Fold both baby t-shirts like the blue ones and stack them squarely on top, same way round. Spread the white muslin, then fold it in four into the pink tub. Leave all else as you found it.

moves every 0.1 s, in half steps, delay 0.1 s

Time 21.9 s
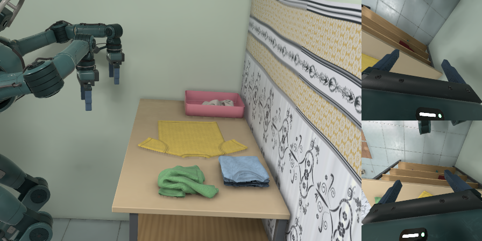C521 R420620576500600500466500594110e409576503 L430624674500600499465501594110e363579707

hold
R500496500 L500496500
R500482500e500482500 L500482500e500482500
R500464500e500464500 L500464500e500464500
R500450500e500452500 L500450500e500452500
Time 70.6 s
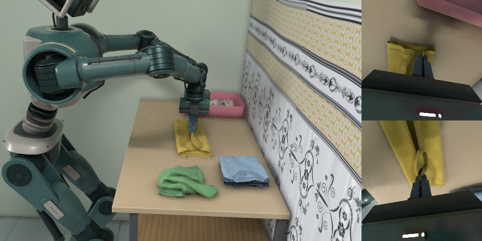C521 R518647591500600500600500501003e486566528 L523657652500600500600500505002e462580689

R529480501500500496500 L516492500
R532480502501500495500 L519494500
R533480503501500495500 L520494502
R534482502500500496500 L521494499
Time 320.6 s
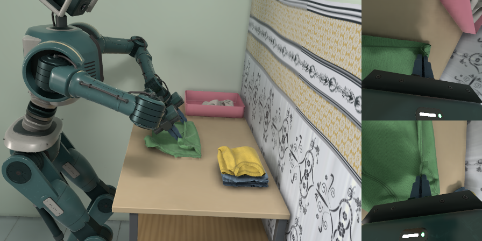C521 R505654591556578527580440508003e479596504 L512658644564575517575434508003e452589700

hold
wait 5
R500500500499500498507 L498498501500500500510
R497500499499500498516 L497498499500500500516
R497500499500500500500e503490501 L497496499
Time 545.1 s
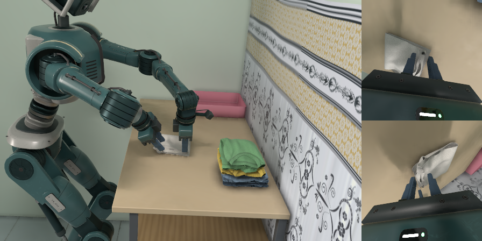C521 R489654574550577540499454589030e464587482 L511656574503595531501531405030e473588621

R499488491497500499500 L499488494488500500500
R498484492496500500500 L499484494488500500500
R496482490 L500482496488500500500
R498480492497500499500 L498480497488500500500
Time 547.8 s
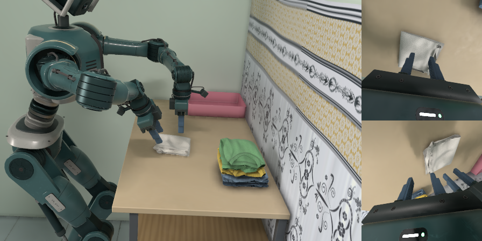C521 R487639559541586532499465594043e450571471 L506645589503600502499502400036e478583658

R495478468486498516504 L490506530491500501500
R492478467485496518500 L490508530491500501500
R491476466485496518503 L492510529491502501500e487504548
R489476467486496516500 L491514527491502501500e487506543
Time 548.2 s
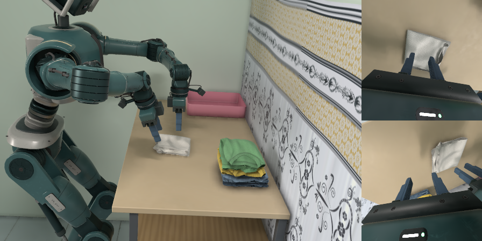C521 R486635552529593524501475597050e447567469 L504646595503600495498495400036e476585668

R491476466486496516503 L491518527491502501500e486510542
R491476466487498517500 L490520525491502501500
R488474465485498518503 L490520525491502501500
R485474464484496517500 L489522523488502500500
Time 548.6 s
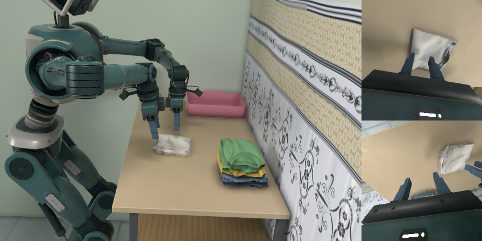C521 R484630545518597516501484599056e445564468 L502649601503599489497489401036e473587677

R486476466486496516500 L490524522491500501500
R493486476492498510500 L494516513496500500500
R498494489
hold
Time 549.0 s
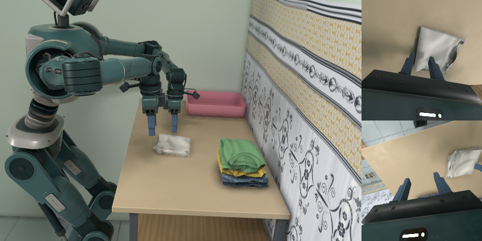C521 R481625538507599507499493600059e444562468 L500654605502598483496483402036e470591683

hold
hold
L500500500
R500502500
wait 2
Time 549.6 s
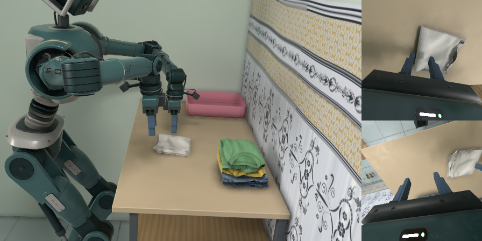C521 R481625538507599507499493600059e444562468 L500654605502599483496483402036e470591683

hold
R507506515505512504500 L500510500498500501500
R513510529509524506503 L502518499
R519514538511530507500e530488522 L502524499
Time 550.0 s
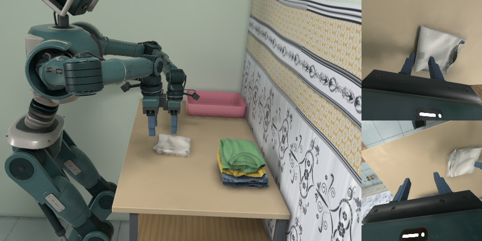C521 R482626540506599509505491599059e444562469 L500655605502598482496483402036e470591683

R519514538511530507500 L500522496
R517512536511530507500 L498520497497498499500
R515514536511530507500 L499518498
R515514536511528507500 L500516500
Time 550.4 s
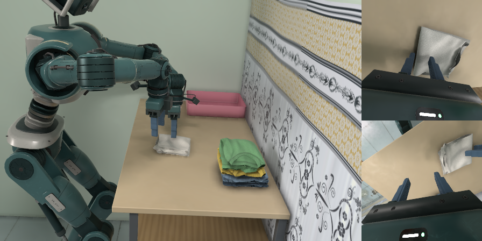C521 R486629549503599516530484594062e452561474 L500660605502598481497481402036e469594683

R514516534511528507500 L501512497
R516516535513530506500 L501510497
R515516533513530506503 L500506500500498500500
R515516533511530507500 L500502500
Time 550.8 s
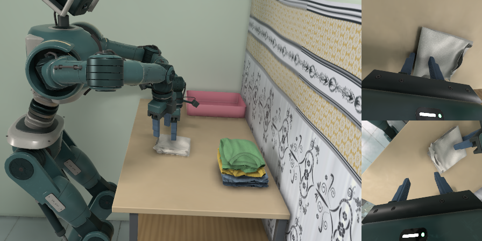C521 R489632555502597523548479585063e455562476 L500662604502598481497481402036e469595682

R513516532511530507500 L500500500
R513518532511530507500e517506513
R513518529512528509500e516504514
R512518530512528512500
